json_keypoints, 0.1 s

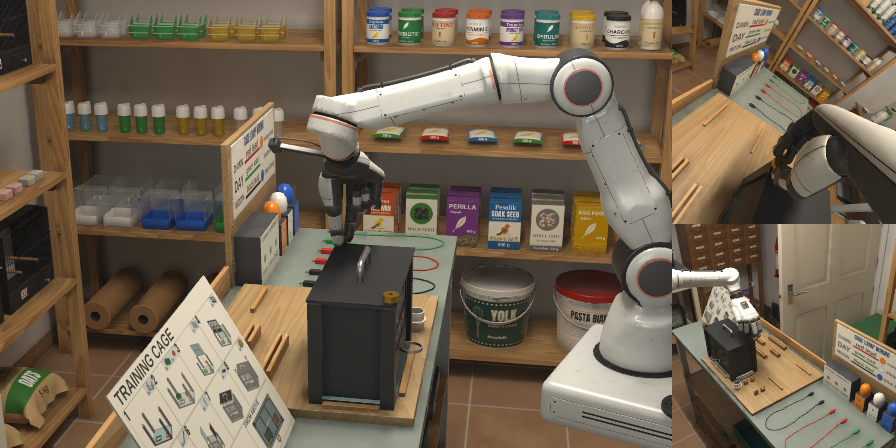R 618 132 240, 0 0 -100, 32 -95 0, 16, tips 21 49 176, 34 87 178, 9 85 177, -14 58 83, -30 58 76. Base. Camera -323 1701 889, 49 -81 -32, -86 -52 -1
{"arm": {"points": [618.0, 132.6, 359.9, 612.1, 149.5, 239.9, 623.6, 115.3, 240.0], "thumb": [21.0, 48.5, 175.7], "index": [34.4, 86.6, 177.6], "middle": [9.2, 85.3, 176.7], "ring": [-14.1, 58.2, 83.4], "little": [-30.4, 58.0, 75.6]}, "base": [0.0, 0.0, 0.000]}

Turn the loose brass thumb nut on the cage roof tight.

{"arm": {"points": [618.5, 132.0, 360.7, 615.1, 141.9, 240.7, 621.8, 121.7, 240.7], "thumb": [25.8, 85.0, 159.9], "index": [30.7, 67.8, 170.6], "middle": [7.9, 69.3, 169.8], "ring": [-14.2, 59.0, 80.7], "little": [-30.4, 59.0, 72.6]}}
